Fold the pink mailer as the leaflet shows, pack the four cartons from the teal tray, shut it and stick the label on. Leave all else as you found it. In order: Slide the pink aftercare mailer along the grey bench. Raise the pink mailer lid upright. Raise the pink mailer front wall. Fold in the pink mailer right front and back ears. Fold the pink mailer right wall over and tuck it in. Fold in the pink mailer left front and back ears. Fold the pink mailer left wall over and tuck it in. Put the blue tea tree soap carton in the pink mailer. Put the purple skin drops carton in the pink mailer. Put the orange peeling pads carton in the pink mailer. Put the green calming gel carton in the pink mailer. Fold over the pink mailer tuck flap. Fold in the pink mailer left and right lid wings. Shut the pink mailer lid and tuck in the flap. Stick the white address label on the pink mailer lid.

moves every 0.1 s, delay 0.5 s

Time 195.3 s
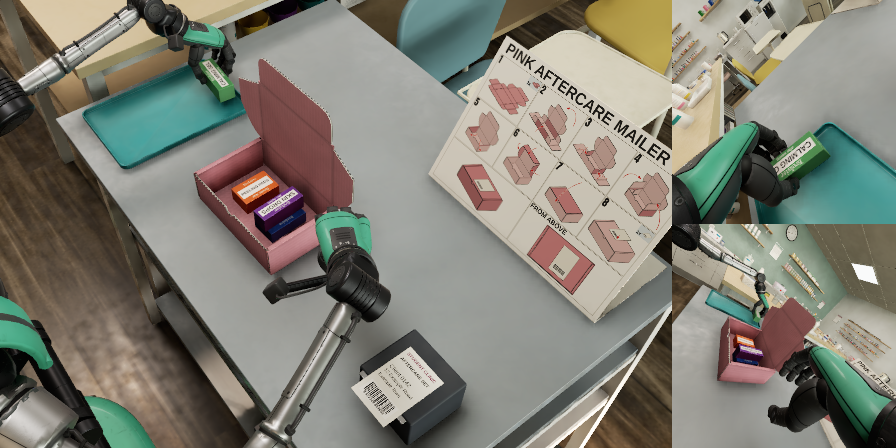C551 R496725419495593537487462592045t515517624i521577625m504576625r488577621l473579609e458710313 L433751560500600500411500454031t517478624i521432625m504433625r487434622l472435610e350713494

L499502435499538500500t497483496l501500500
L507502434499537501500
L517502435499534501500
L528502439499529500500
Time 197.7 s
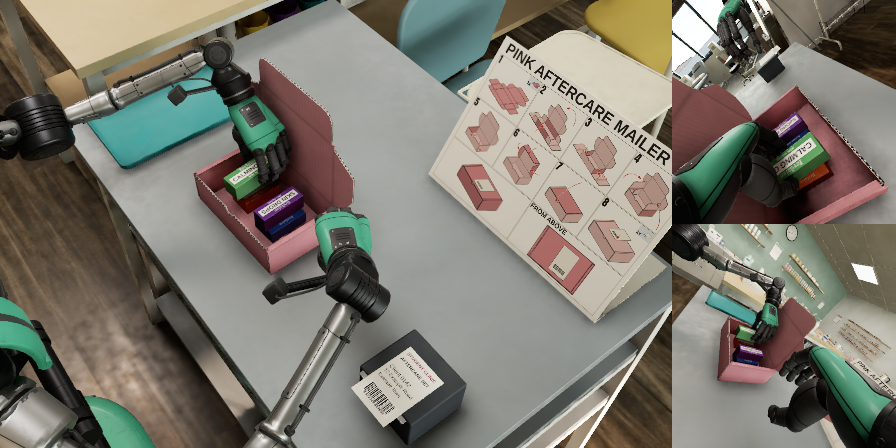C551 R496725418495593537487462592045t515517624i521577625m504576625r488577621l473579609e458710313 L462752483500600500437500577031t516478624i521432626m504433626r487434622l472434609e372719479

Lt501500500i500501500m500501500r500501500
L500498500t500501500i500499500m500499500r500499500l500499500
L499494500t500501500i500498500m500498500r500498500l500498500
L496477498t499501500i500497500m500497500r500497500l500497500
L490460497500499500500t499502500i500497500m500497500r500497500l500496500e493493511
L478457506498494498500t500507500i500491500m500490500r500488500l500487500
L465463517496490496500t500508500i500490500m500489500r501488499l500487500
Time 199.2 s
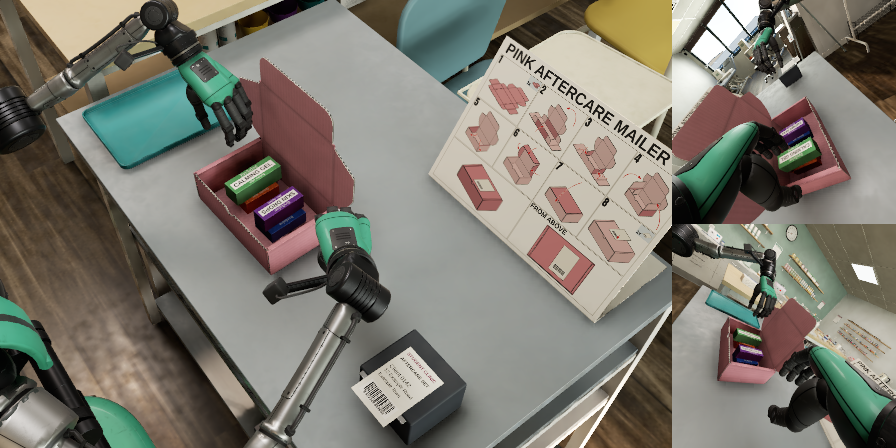C551 R496725419495593537487462592045t515517624i521577625m504576625r488577621l473579609e458710313 L443731493510599494423512563055t515488624i521419626m504419625r488418622l473417609e352723489

hold
L501501500
hold
Lt499503500i499496500m500505499r500501500
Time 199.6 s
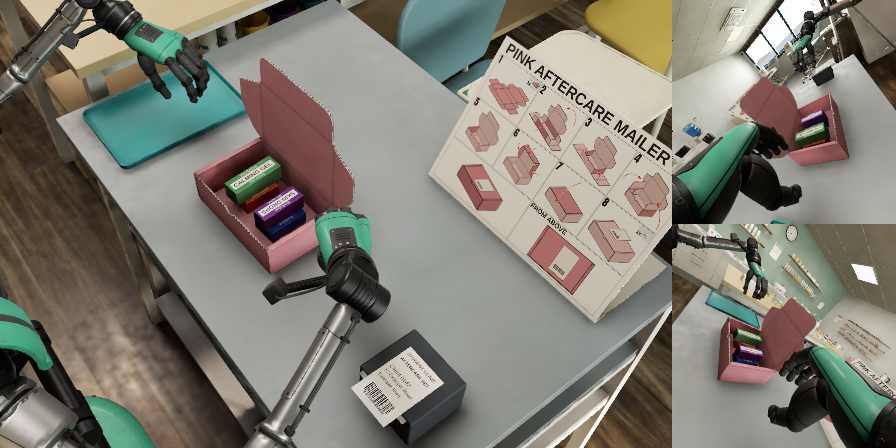C551 R496725418495593537487462592045t515517624i521577625m504576625r488577621l473579609e458710313 L424725513534593486415536537054t515488624i521419626m504419625r488418622l473416609e329729489

Lt499510501i497488501m500518489r500515495l500505500
Lt500518500i496481499m501531472r501532480l503527493
Lt500520498i495482497m502529459r502538457l506542474
Lt501514498m501517468r502523454l505535454
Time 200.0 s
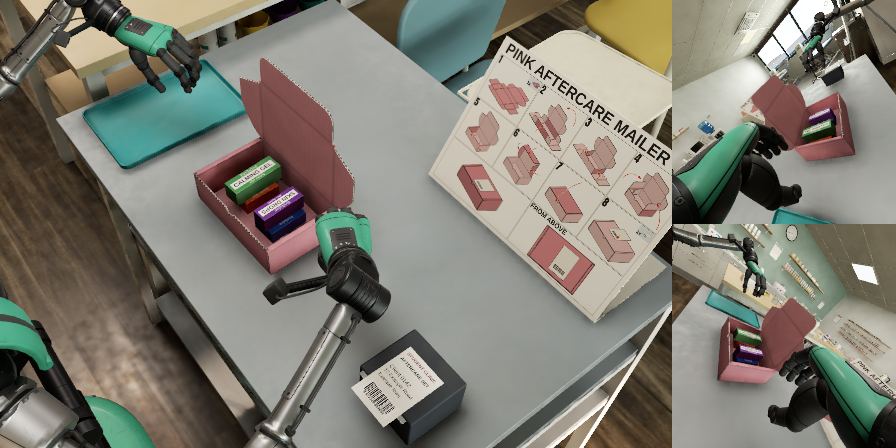C551 R496725418495593537487462592045t515517624i521577625m504576625r488577621l473579609e458710313 L423725514534593486415537536054t515488624i521419626m504419625r488418622l473416609e329729489

Li498495499l502515461
Lm501502493l500501479
Lm501500494r500499497l500498495
Lr500500498l501500498
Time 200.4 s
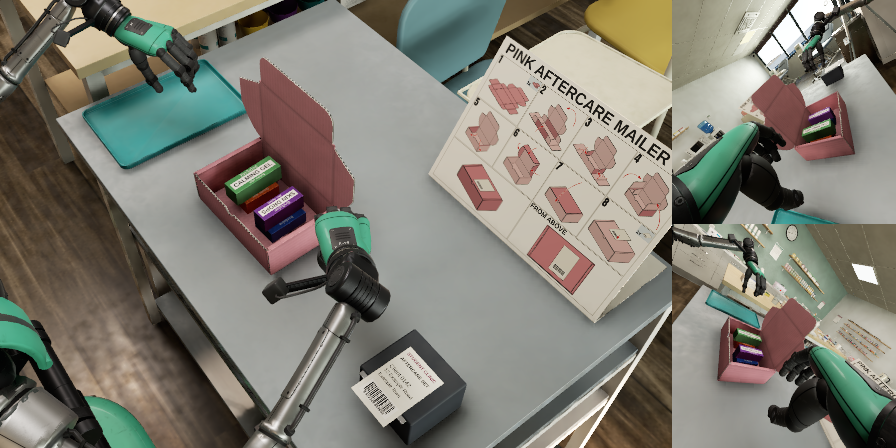C551 R496725418495593537487462592045t515517624i521577625m504576625r488577621l473579609e458710313 L423725514534593486415537536060t515498625i518406626m505440611r488437614l474428609e329729489

Rt500497500i499504501m500496498r500499500 Ll501500499
Rt500488501i498514501m500483488r500487496l501493499
Rt500478500i496522500m501470469r501468476l503476491
Rt500476499i495521498m502474461r502466457l506461471
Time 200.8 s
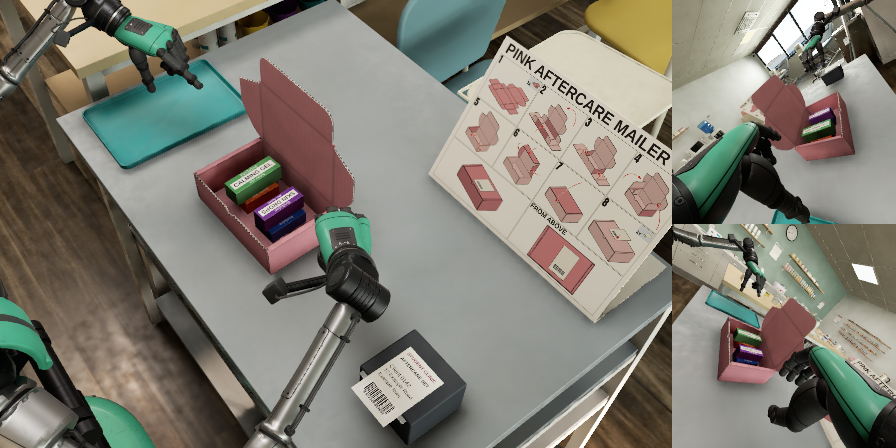C551 R496725418495593537487462592045t515517624i521577625m504576625r488577621l473579609e458710313 L423725514534593486415537536072t515512623i515394624m506457578r490460568l478461561e329729489

Rt500483498i496514497m502487468r500480457l504470457
Rl502487465
Ri500502499m500498493l500500483
Rm500500495l501500496
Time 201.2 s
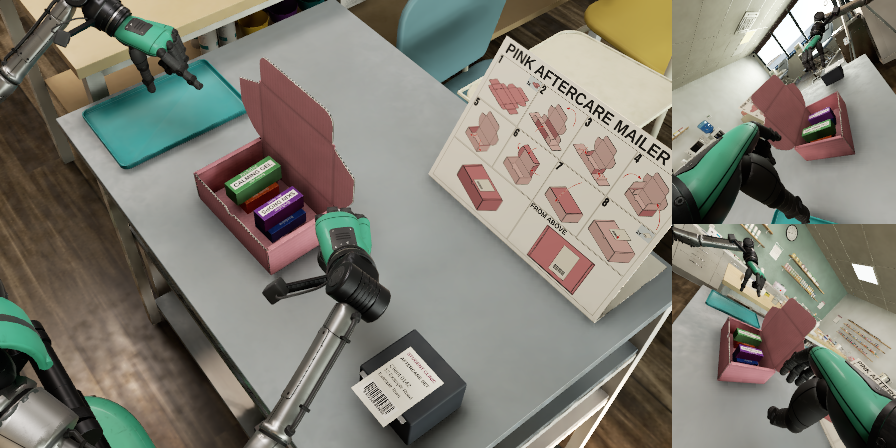C551 R496725418495593537487462592051t515509625i520587627m504563617r488568618l474574609e458710313 L423725514534593486415537536072t515512623i515395624m507456574r490460567l479461560e329729489

R498497503499501500500t500507501i500498501r500501496l501501496 L501499500497498500500t500498501i500502501
R488485517495508501500t501513502i500493502r500501496 L510497503487490502500t500492501i500508501
R477471533492516501500t500515501i500487502 L519495506477481504500t500488501i500511501
R472463542490519501500t500512500i500486501 L522494508472476504500t500487501i500512501
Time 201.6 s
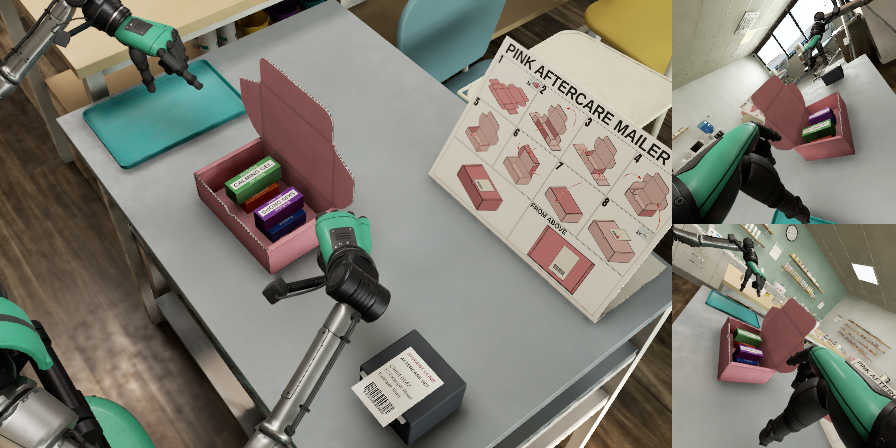C551 R496725418495593537487462592070t515489623i515605624m506543579r490539572l478538567e458710313 L423725514534593486415537536072t515512623i515395624m507456574r490460567l479461560e329729489

R472462543490520501500t500510500i500489500 L522494508471475504500i500513500
R472463543490520501500t500512500i500490500 L522493507471475504500i500512500
R473463542491520502500t500514500i500490500 L522493506472475504500t499497498i500511500
R479464545491522502500t500511500i500490500 L522494506472475505500t499492499i500512500
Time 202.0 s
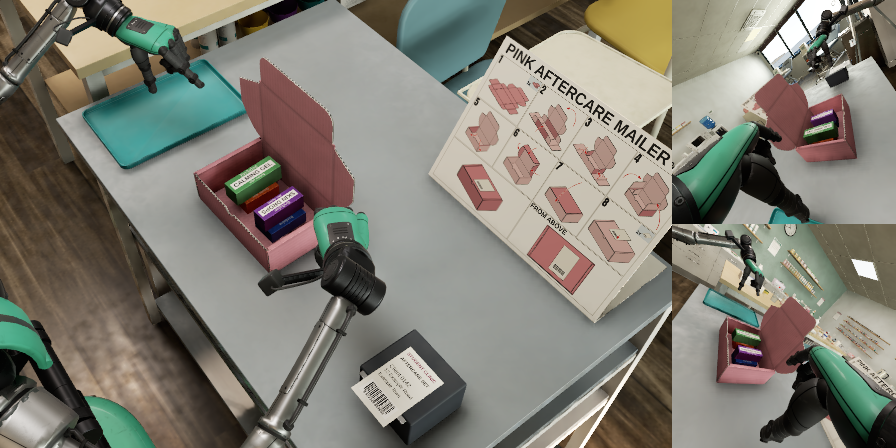C551 R493721423497594533495467594059t515498625i515600625m506543574r490540567l479539560e461708317 L426725514534591477411539523064t515508624i515401625m507456574r490460567l479461560e332729489

R487467548492523501500t500508500i500489500 L522495506471475505500t500490500i500511500
R503474551495525501500t500502500i500494500 L521495506471475504500t500489500i500505500
R518482552498526500500t500502500i500494500 L519495504474477504500t500489500i500504500
R526492547500526499500t501508498i501489498m500500499r500500499l500500499e482473552 L512496502484486502500t500490500i500502500
